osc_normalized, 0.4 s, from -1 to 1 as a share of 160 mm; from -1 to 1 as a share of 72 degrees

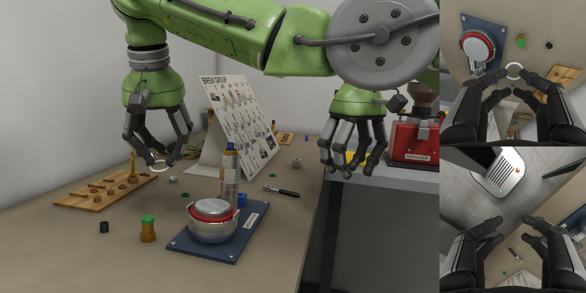R 262 -66 120, 0 0 -100, 71 71 0, 31, tips 18 -23 146, 18 24 147, -18 24 147, -18 -24 147. L 561 80 143, 4 -30 -95, 97 24 -4, 18, tips 18 18 147, 18 -16 147, -18 -9 144, -18 8 144. Base. Camera 275 573 287, 34 -91 -22, -93 -36 3

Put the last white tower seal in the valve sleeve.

[-0.003, 0.001, 0.001, 0.000, 0.000, 0.000, 0.50, 0.000, 0.000, 0.000, 0.000, 0.000, 0.000, 0.000, 0.000, 0.000, 0.000, 0.000, 0.000, -0.296, -0.339, 0.210, 0.128, 0.017, -0.005, 0.95, 0.000, 0.000, 0.000, 0.000, 0.000, 0.000, 0.000, 0.000, 0.000, 0.000, 0.000, 0.000, 0.000, 0.000, 0.000]
